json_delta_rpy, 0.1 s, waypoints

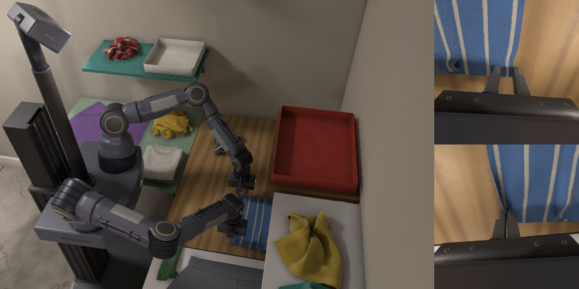R 569 -53 764, 1 0 -100, 100 -6 1, 2. L 579 175 764, 2 0 -100, -100 6 -2, 22. Base. Camera 681 -927 2154, -13 70 -70, 99 16 -2

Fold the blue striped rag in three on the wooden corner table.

{"right": {"position": {"x": -0.2, "y": -0.6, "z": -2.0}, "rotation": {"roll": -0.3, "pitch": 0.6, "yaw": 0.1}, "grip": 0.04}, "left": {"position": {"x": 0.2, "y": 0.4, "z": -3.7}, "rotation": {"roll": 0.0, "pitch": -0.2, "yaw": 0.0}, "grip": 0.16}}
